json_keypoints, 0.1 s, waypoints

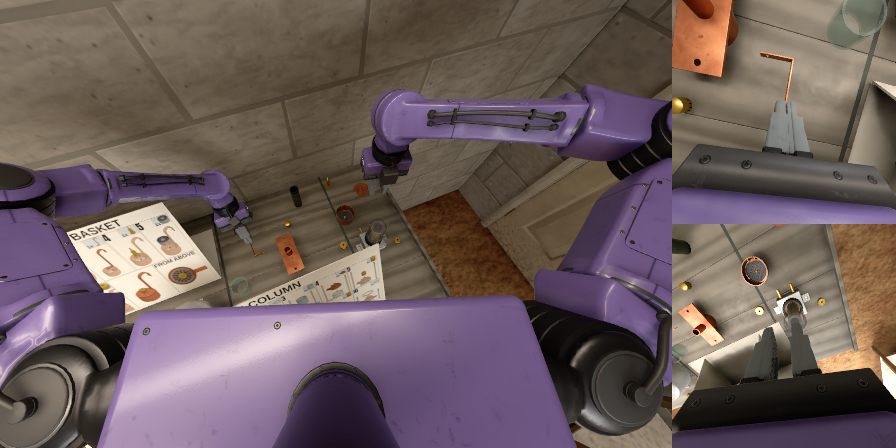R 420 -119 282, 0 0 -100, 10 -100 0, 20. L 387 281 56, -39 -17 -91, -41 91 0, 0. Base. Head -2 66. Camera 110 -2 756, 41 -2 -91, -4 -100 0
{"right": {"points": [420.3, -119.0, 402.4, 418.2, -99.3, 282.4, 422.2, -139.0, 282.5]}, "left": {"points": [433.7, 301.1, 164.9, 383.3, 289.9, 56.1, 391.6, 271.3, 56.1]}, "base": [0.0, 0.0, 0.000], "head": [-0.041, 1.144]}

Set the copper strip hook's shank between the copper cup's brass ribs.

{"right": {"points": [421.6, -118.8, 402.5, 418.2, -99.3, 282.5, 421.9, -139.0, 282.6]}, "left": {"points": [433.4, 301.4, 172.9, 383.4, 290.1, 63.9, 391.8, 271.4, 63.9]}, "base": [0.1, 0.0, 0.001]}
